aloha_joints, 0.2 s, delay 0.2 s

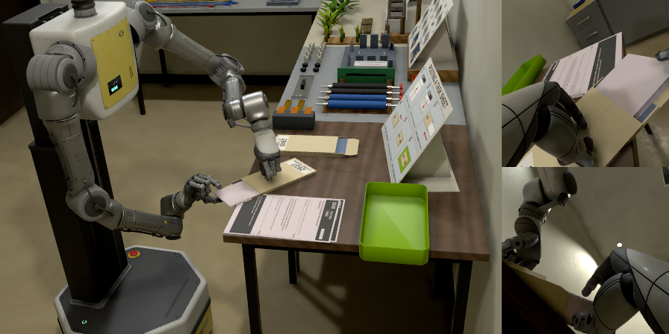R joints 0 4 -56 59 -127 -101 127, 417 -45 6, 94 -34 3, -3 0 100, 16, tips 15 28 134, 16 73 135, 7 47 77, -11 44 69. L joints 33 40 -59 115 37 -57 18, 539 64 9, 0 -1 -100, -57 82 -1, 5, tips 17 -35 120, 19 -66 120, 7 -47 78, -11 -43 70. Torso joints 711. Base. Camera 1047 -1528 1000, -29 82 -49, 95 29 -7
[0.574, 0.695, -1.037, 2.004, 0.645, -0.992, 0.317, 0.04, 0.017, -0.035, 0.120, 0.019, -0.066, 0.120, 0.007, -0.047, 0.078, -0.011, -0.043, 0.070, 0.005, 0.078, -0.973, 1.022, -2.217, -1.756, 2.220, 0.15, 0.015, 0.028, 0.134, 0.016, 0.073, 0.135, 0.007, 0.047, 0.077, -0.011, 0.044, 0.069, 0.711, 0.000, 0.000, 0.000]

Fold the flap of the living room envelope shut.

[0.570, 0.691, -1.043, 1.995, 0.639, -0.990, 0.315, 0.12, 0.016, -0.031, 0.122, 0.018, -0.071, 0.123, 0.007, -0.047, 0.079, -0.011, -0.043, 0.069, -0.011, 0.120, -0.991, 1.084, -2.206, -1.711, 2.214, 0.15, 0.015, 0.028, 0.134, 0.016, 0.073, 0.135, 0.006, 0.048, 0.080, -0.011, 0.043, 0.070, 0.711, 0.000, 0.000, 0.000]
